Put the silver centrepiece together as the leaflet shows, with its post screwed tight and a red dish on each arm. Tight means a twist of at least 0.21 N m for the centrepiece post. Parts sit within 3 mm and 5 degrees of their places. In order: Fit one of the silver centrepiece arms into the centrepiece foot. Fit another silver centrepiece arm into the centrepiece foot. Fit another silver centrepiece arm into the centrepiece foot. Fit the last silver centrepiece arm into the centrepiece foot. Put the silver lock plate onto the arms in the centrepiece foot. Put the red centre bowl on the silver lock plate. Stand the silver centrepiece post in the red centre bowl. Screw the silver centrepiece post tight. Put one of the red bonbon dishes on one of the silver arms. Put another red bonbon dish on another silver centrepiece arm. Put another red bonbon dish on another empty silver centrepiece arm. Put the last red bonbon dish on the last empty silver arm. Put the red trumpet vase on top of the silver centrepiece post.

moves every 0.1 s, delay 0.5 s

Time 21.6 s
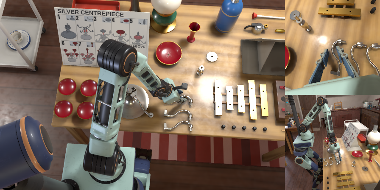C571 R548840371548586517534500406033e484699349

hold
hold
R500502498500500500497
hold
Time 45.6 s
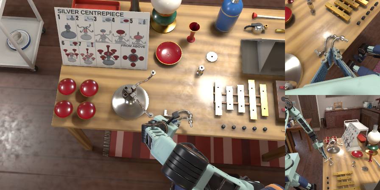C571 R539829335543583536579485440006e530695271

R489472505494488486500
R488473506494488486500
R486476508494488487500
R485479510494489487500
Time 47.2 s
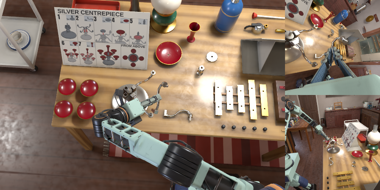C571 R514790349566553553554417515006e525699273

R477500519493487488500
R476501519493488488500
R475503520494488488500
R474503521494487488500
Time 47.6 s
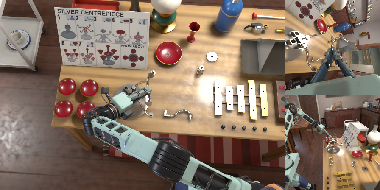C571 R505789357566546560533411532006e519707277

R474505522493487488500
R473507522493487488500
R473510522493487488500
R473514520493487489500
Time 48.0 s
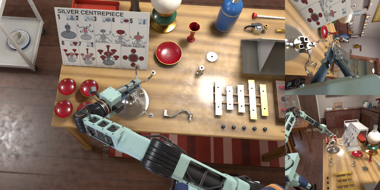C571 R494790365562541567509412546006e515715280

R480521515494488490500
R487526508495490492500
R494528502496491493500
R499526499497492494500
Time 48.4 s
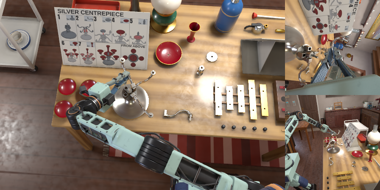C571 R483792375556537574483417554006e510724284

R500515498
R500506499
hold
R501500500499500500500
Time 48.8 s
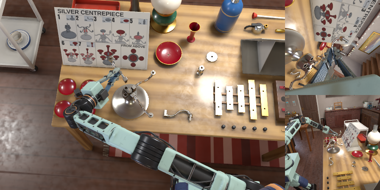C571 R474800381549536579462427557006e507734287

hold
hold
R499500497499498501500
R498501494499497502500
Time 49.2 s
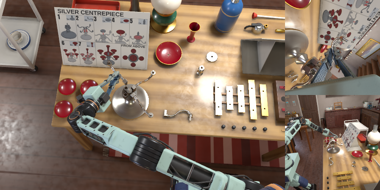C571 R473807381545536582454431555006e507736286

R499500492499497502500
R499502492498497502500
R500503494
R500505496
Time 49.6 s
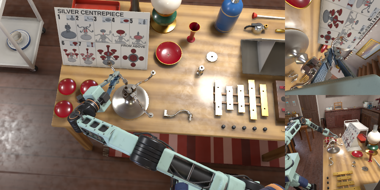C571 R474808381545536582454431556006e507736287

R500505499
R500503500
R501503501
R501503501
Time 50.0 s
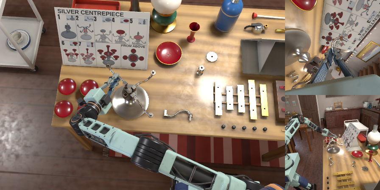C571 R473808378540539583453431555006e508730284

R500503500
R499503499
R499503500
R500501500
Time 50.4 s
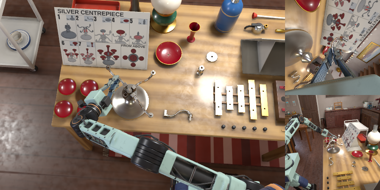C571 R473810377540540583453431556006e508731284

hold
hold
R500503500
R500506500
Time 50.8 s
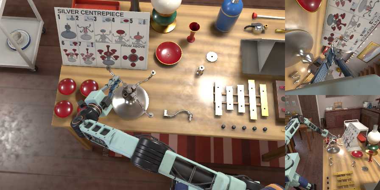C571 R473811377540540583453431556006e507732284

R500508500
R500508500
R500507500
R500505500500500501500
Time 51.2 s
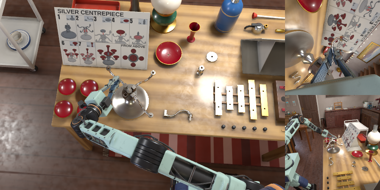C571 R473812377540540583454431556006e507732284

R500502500
hold
hold
R500502500500500500522
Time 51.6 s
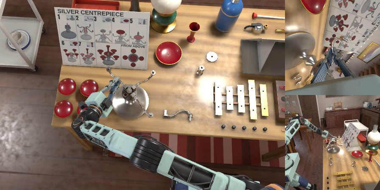C571 R473815377540540583453431556006e507734285

hold
hold
hold
R500499500
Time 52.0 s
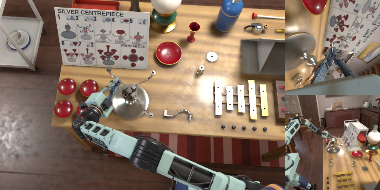C571 R473816377540540583454431556006e506734285

hold
R498497497
R495494491
R493490486
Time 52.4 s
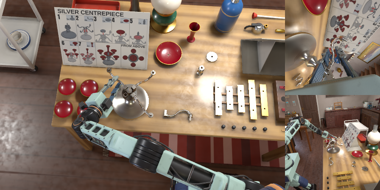C571 R473816377540540583454431556028e506735285

R492488483
R493490486
R496495493
R499499498
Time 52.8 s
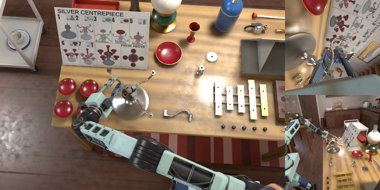C571 R473815376540540583454431556028e506734285

hold
hold
R494493498500502505506
R489484495500504510500
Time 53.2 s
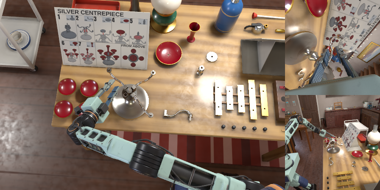C571 R470811369539540583454431556028e506731281

R495479491500507513500
R504479488499508514500
R512480488499509515500
R516482488499510516500
R516486488500511516500
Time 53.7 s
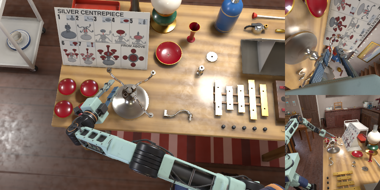C571 R469810369539541582456430556028e506731281

R516487488500511516500
R516488489499511515500
R517489490499512514500
R517491491500513514500
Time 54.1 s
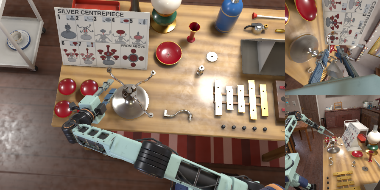C571 R470801364539550577479423561034e511720280

R517492492500513514500
R517494493499513514500
R517495493499513514500
R518497494500513514500
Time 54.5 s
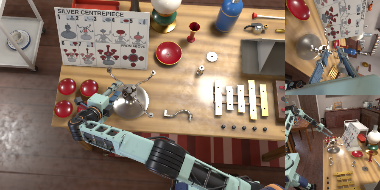C571 R477795359537560571508422562034e519708278

R518498495500514513500
R518499496499514513500
R518500496499514513500
R518501497499514512500
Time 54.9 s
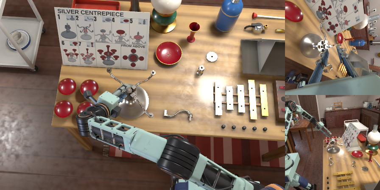C571 R484791356537569563536427559034e526700277

R517503497499514512500
R517504498499515512500
R517504498500515512500
R517505499499515511500
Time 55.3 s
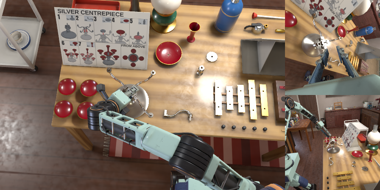C571 R492790353534576555561438549034e534693277

R516505499499515511500
R516506500499515511500
R516506499499515511500
R516507499498516511500
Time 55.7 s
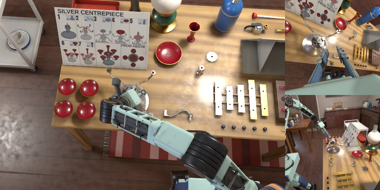C571 R499791352530583547580451534034e541688277

R516507500498516511500
R516507501498516510500
R516507501498516510500
R516508501498516510500
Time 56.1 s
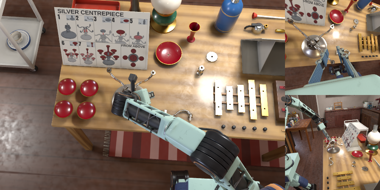C571 R506793352526588540593466515034e546685277

R515508500497515510500
R515508500497516510500
R516508500497516509500
R517509500497516509500
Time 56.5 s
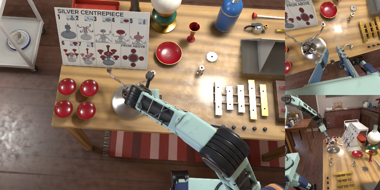C571 R513796352520593532598482492034e551683278

R516509500496516509500
R517509500496516509500
R516509501496516509500
R517510500495516508500
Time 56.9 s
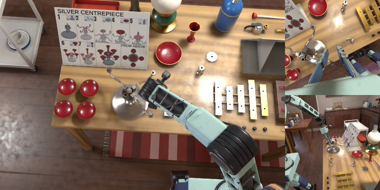C571 R520800352512596524595496469034e556682280

R517510500495517508500
R517511500495516508500
R518511499494516508500
R519513499493516508500
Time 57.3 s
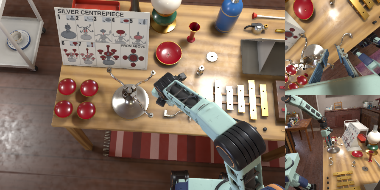C571 R527803353504599517584505446034e560681282

R519514499493516507500
R519514499493515507500
R519515499493515507500
R519515499493514506500
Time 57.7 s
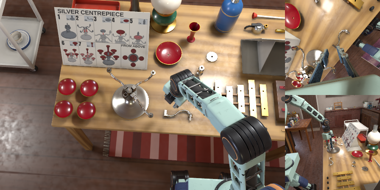C571 R534808353495599509567510427034e564681286

R518515499494512505500
R516513499495510504500
R515511499495508503500
R509506500497504502500
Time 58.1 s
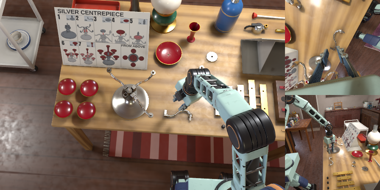C571 R543813353486599501547508412034e568683292

hold
hold
hold
R497511503
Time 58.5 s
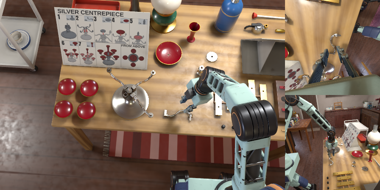C571 R550820353478597495529502404034e572685299

R495522506
R494529505500501499500
R494528502
R495526500
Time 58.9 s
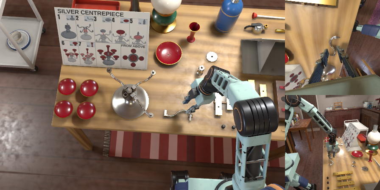C571 R553821353476597493525500403034e573687301

R497524500
R497520500
R498515500
R499508500
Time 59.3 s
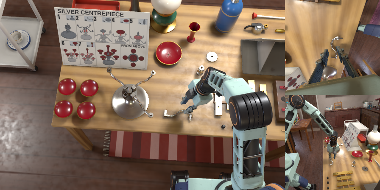C571 R551829355476597493525499403034e571691307

hold
R499503499500500500472
hold
hold
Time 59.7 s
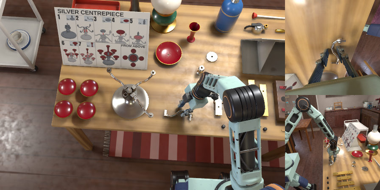C571 R549839354477597493525499403034e570697314

hold
hold
hold
hold
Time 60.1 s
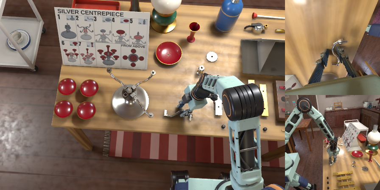C571 R549841355477597494525500403032e570697315

hold
R500494510504498501500
R500487522509496501500
R500481530513494501500
R499479533515492501500
R499479533516491500500
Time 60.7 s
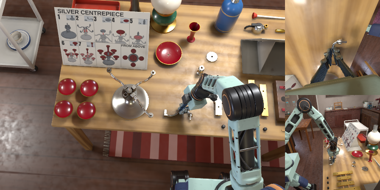C571 R549841355477597494525500403008e570698315

R500480533517491499500
R500481532517491498500
R500481531517490497500
R499481529516490496500
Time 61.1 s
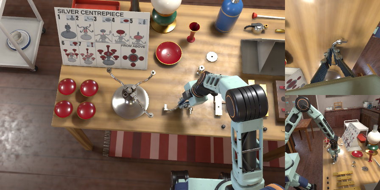C571 R549837362476597504530512405008e573695313

R499482528516491496500
R499483528516491495500
R499483527516491494500
R497481525515490493500
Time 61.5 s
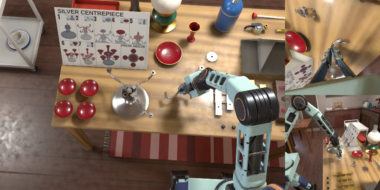C571 R549828376475594524543533416008e578692310

R496481523515490492500
R495480521515491492500
R494480519514492492500
R492478517514491491500
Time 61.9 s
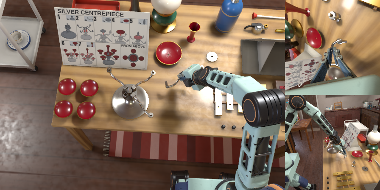C571 R548821389476588542556548433008e582690308

R489478514514491490500
R487477510513491489500
R486478506513492489500
R485478501513492489500
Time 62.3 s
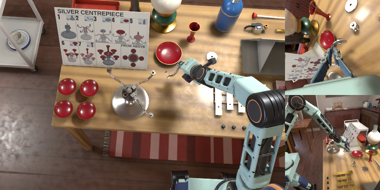C571 R546812399479579558571553453008e585690308

R484479498512492488500
R483480496512493487500
R483482493512493487500
R483483491511493487500
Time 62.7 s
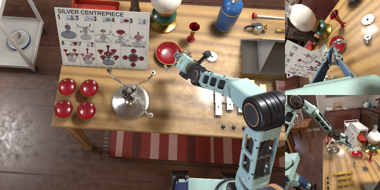C571 R542803405481569570583549474008e580688305

R484484489511493487500
R482484487511493486500
R483486486510493486500e491498491
R483486485510493486500
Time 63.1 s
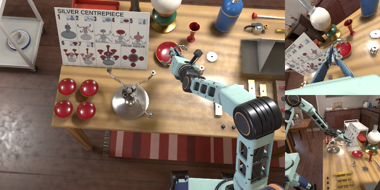C571 R535794405484558580593536493008e573686299

R484487486510494486500
R482488485510494485500
R482488485510494485500
R482488484510495485500
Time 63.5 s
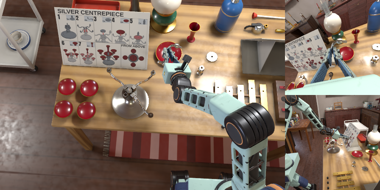C571 R528787400485547587598517508008e567684294

R482489484510495485500
R481490485509495484500
R480490485509495484500
R479490485509495484500
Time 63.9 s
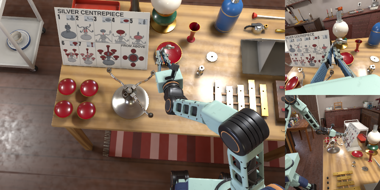C571 R521781393485536592598493518008e563683290

R479492485509495484500
R478493485509495484500
R477493485508495484500
R475494486508495484500
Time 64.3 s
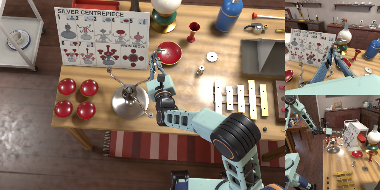C571 R514776386485526595592467523008e558684287

R474496486509495484500
R473499487509496484500
R472500488509496484500
R472503490508496484500
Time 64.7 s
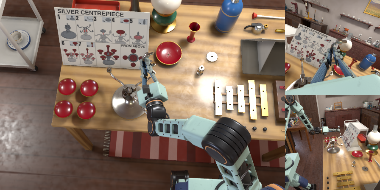C571 R505772379483517597579443523008e552685285

R471505491508495484500
R469508492509495484500
R469511494509496483500
R469515494509496483500
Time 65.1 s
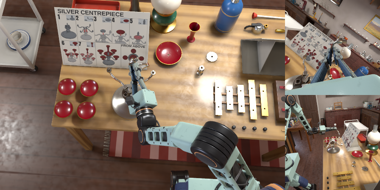C571 R494770373480509598560423519008e545688283

R469517493508495484500
R471520491508495484500
R474525488509496484500
R480530483509496484500
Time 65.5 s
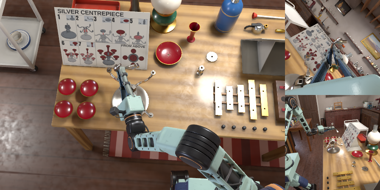C571 R481772369475502597539409512008e536694283

R487535479508495484500
R499536477508495484500
R509538475508496485500
R515535475508496487500
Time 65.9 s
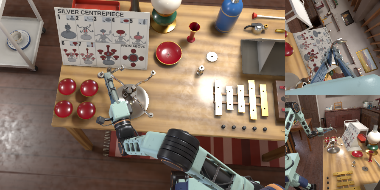C571 R468780366469496595514401501008e524704283

R516531477507496489500
R514527481505497491500
R511521485504498493500e491519498
R507512491
